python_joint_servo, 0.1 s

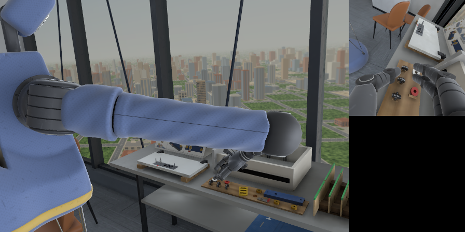R joints 76 47 -94 86 -47 33 106, 805 -147 86, -10 76 -65, 89 36 27, 29, tips 0 -26 176, 15 25 178, -15 25 178. Torso joints 742. Base. Camera -163 -959 684, 64 73 -23, 74 -67 -8
arm.servo_j([1.320, 0.816, -1.647, 1.500, -0.817, 0.579, 1.848])
arm.gripper.move(0.029)
arm.move_thumb(0.000, -0.026, 0.176)
arm.move_index(0.015, 0.025, 0.178)
arm.move_middle(-0.015, 0.025, 0.178)
torso.move(0.742)
base.move(0.000, 0.000, 0.000)

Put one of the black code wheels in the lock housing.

arm.servo_j([1.305, 0.811, -1.644, 1.495, -0.805, 0.572, 1.843])
arm.gripper.move(0.030)
arm.move_thumb(0.000, -0.027, 0.176)
